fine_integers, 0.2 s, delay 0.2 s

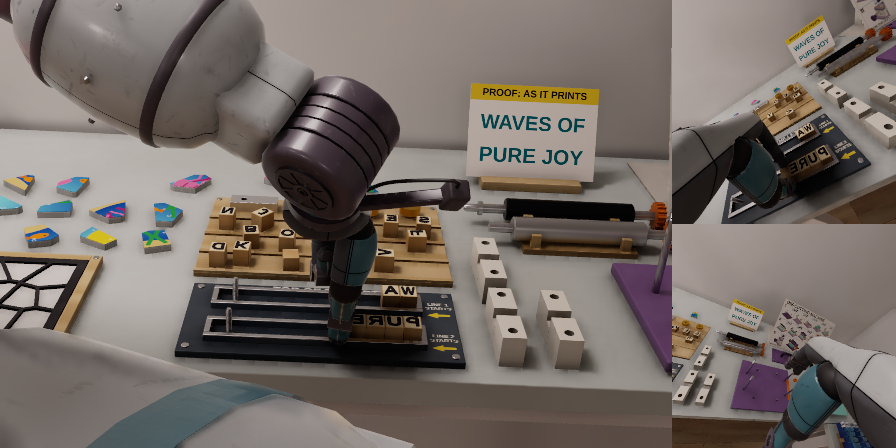R 774 -385 313, 0 0 -100, 100 0 0, 119, tips 21 -14 152, 30 130 154, 6 130 155. L 722 -17 33, 0 0 -100, -90 -43 0, 7, tips 22 -39 153, 24 -76 155, 9 -56 78. Camera 26 -273 502, 84 32 -45, 37 -93 5
77383,-38505,31273,22210,22217,4,11900,2127,-1355,15192,2995,12956,15361,573,13025,15452,72209,-1718,3319,26509,-16827,17,660,2209,-3884,15251,2417,-7613,15476,854,-5555,7817

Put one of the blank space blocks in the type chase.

77397,-38506,31269,22209,22214,13,11900,2125,-1353,15192,2996,12954,15362,572,13023,15453,72203,-1738,3332,26493,-16832,9,837,2204,-3769,15266,2422,-7679,15480,854,-5558,7807
